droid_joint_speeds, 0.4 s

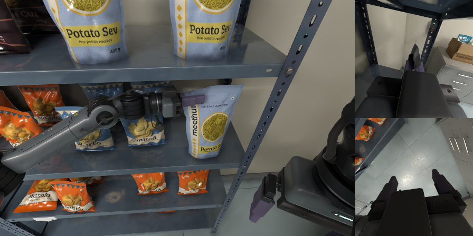R joints 169 12 -137 112 -38 64 -172, 383 -86 289, 0 0 -100, 0 -100 0, 94. L joints 68 56 -58 98 -18 13 80, 666 156 272, 61 -79 -2, -79 -61 0, 6. Torso joints 354. Base. Head 25 41. Camera 236 35 576, 68 32 -66, 42 -91 0

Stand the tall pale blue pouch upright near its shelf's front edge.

[0.00, 0.00, 0.00, 0.00, 0.00, 0.00, 0.00, 0.00, -0.01, 0.00, 0.00, 0.00, 0.01, 0.00, 0.00, 0.51, 0.000, 0.000, 0.000, 0.000, 0.00, 0.00]
